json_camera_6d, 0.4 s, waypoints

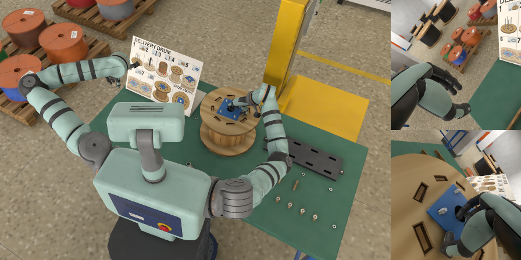R 189 -80 1395, 0 52 86, -90 -37 22, 17, tips 14 19 91, 14 59 92, 5 38 53. L -337 -196 1293, 2 57 82, 72 56 -41, 27, tips 13 -20 104, 18 -59 105, 3 -59 105. Base. Camera 1289, -1 -57 -82
{"right": {"position": [0.189, -0.080, 1.395], "rotation": [-0.432, 0.772, -0.467, -0.902, -0.370, 0.223], "gripper": 0.017, "thumb": [0.014, 0.019, 0.091], "index": [0.014, 0.059, 0.092], "middle": [0.005, 0.038, 0.053]}, "left": {"position": [-0.337, -0.196, 1.293], "rotation": [0.693, -0.598, 0.403, 0.721, 0.561, -0.407], "gripper": 0.027, "thumb": [0.013, -0.020, 0.104], "index": [0.018, -0.059, 0.105], "middle": [0.003, -0.059, 0.105]}, "base": [0.000, 0.000, 0.000]}

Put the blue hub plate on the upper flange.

{"right": {"position": [0.189, -0.080, 1.395], "rotation": [-0.432, 0.771, -0.467, -0.902, -0.371, 0.222], "gripper": 0.016, "thumb": [0.014, 0.018, 0.091], "index": [0.014, 0.059, 0.092], "middle": [0.005, 0.038, 0.053]}, "left": {"position": [-0.337, -0.196, 1.292], "rotation": [0.693, -0.598, 0.403, 0.721, 0.561, -0.407], "gripper": 0.027, "thumb": [0.013, -0.020, 0.104], "index": [0.018, -0.059, 0.105], "middle": [0.003, -0.059, 0.105]}, "base": [0.000, 0.000, 0.000]}
